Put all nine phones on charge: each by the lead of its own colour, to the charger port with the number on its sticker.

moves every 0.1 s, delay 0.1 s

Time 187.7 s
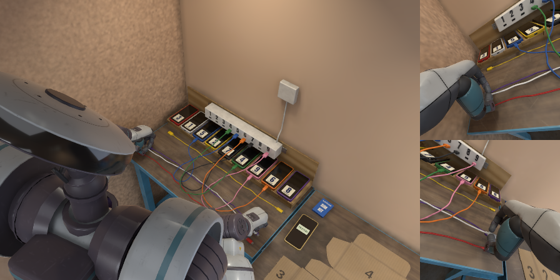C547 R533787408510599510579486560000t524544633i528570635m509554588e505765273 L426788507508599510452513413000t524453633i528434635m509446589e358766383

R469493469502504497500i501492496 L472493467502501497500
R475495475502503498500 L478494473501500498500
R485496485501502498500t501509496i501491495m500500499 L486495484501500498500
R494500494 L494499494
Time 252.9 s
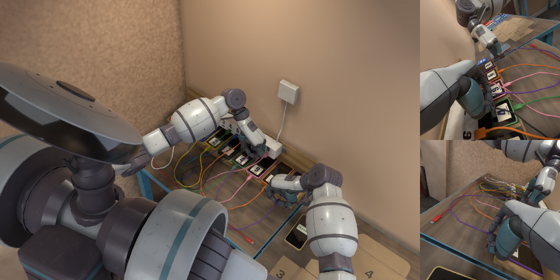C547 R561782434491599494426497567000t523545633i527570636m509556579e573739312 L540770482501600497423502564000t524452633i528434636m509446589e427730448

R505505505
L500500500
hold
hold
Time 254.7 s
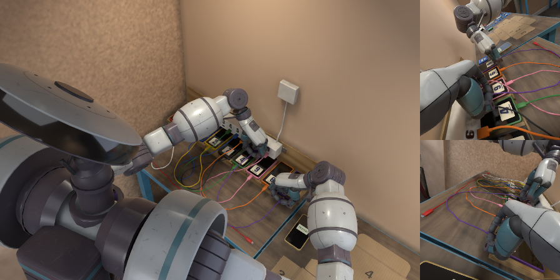C547 R564786438490599492426498567000t526545633i527570636m509556579e573740318 L542771484501600498423502563000t524452633i528434636m509446589e429729448

R502498500 L500499501
R503498499 L500498502
R503498499 L500498502
R501499500 L501499501
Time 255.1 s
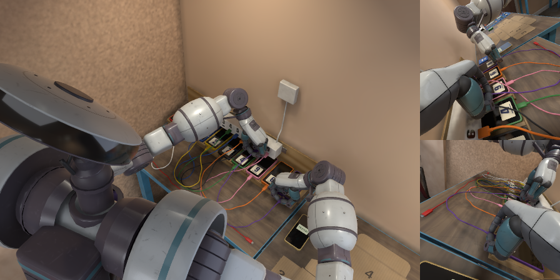C547 R565785438490599492426498567000t526545633i527570636m509556579e573739319 L542771484501600498423502563000t524452633i528434636m509446589e429728448

R500501503 L502500501
R500503504 L502502500
R501502504 L502503501
R504501505 L502501502
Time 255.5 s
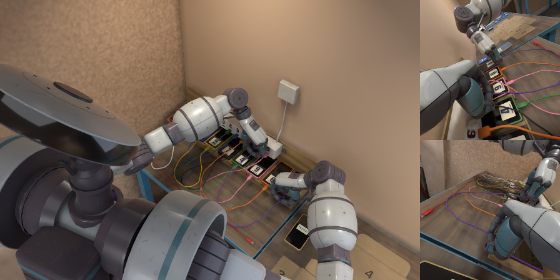C547 R565786439490599492426498567000t526545633i527570636m509556579e573739319 L542771484501600498423502563000t524452633i528434636m509446589e429728448

R506500506 L502499502
R508499506 L503499503
R509500507t500521488
R508500506 L503501503
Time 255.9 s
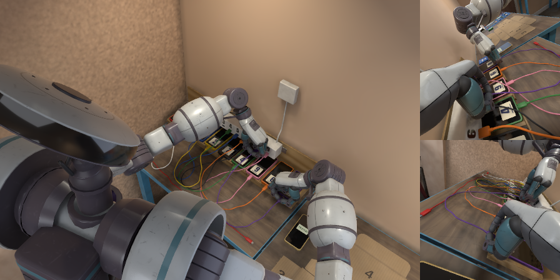C547 R565786440490599492426498567000t529545633i527570635m509556579e573739320 L542771484501600498423502564000t524452633i528434636m509446589e430728448

Rt498521486i505480486
L503501503
hold
hold
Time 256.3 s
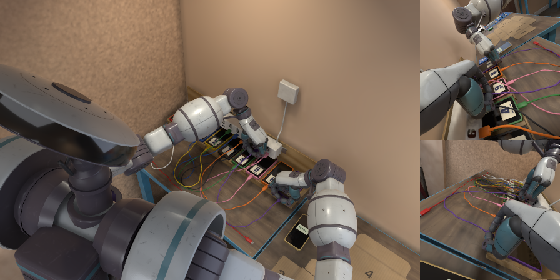C547 R565786440490599492426498567000t531545634i527570635m509556579e573739321 L542770484501600498423502564000t525452633i528434636m509446589e430728448

R507499501 L499501499
R507499499 L496501496
R505501501 L496502496
R503502503
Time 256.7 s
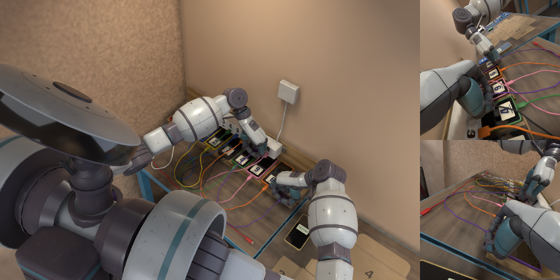C547 R566785440490599492426498567000t531545634i527570635m509556579e573739320 L541770484502600498423502564000t524452633i528434636m509446589e428729448

R505500503 L500501499
R507499502 L501501500
R507500503
R506501505
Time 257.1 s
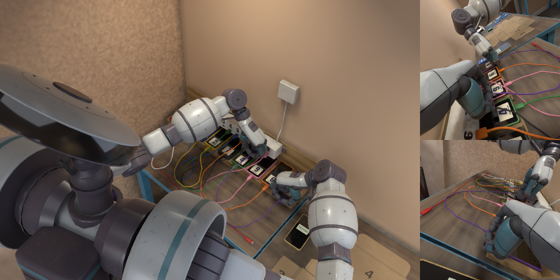C547 R566786440490599492426498567000t531546633i527570635m509556579e573739320 L541771483501600498423502563000t524452633i528434636m509446589e428730447

hold
R508500505
hold
hold
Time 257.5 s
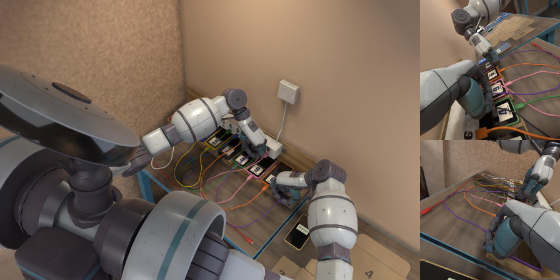C547 R566786440490599492426498567000t531545633i527570635m509556579e573739321 L541770482502600498423502564000t524452633i528434636m509446589e428729448

hold
hold
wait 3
L503503502
L503503503
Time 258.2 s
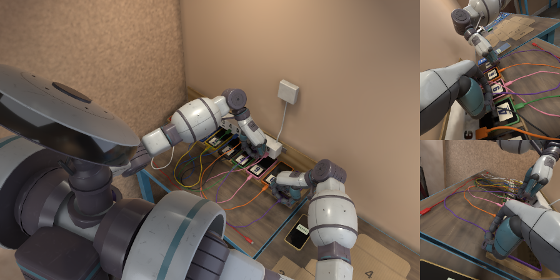C547 R566786440490599492426498567000t532545633i527570635m509556579e573739321 L541770483502600498423502563000t524452633i528434636m509446589e428729448

hold
hold
R507500504
R504500501
R500500498
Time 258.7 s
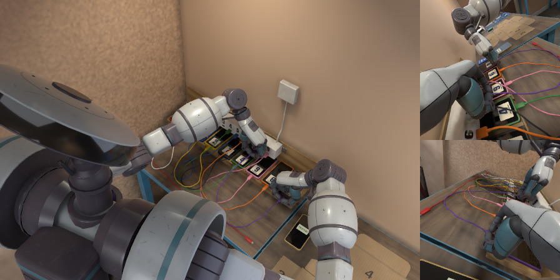C547 R566786440490599492426498567000t532545633i527570635m509556579e573739321 L541771483502600498423502563000t524452633i528434636m509446589e428729448

R497500496
R494500494
R494499495
hold
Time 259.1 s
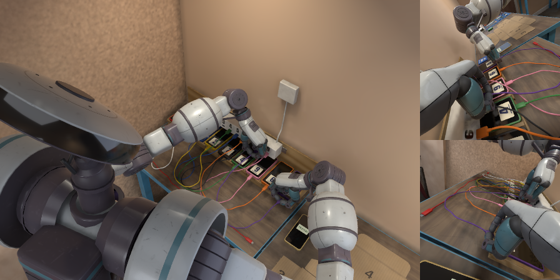C547 R564786438490599492426498567000t531545633i527570635m509556579e573739319 L541771483501600498423502563000t524452633i528434636m509446589e428729448

hold
hold
hold
L500500500
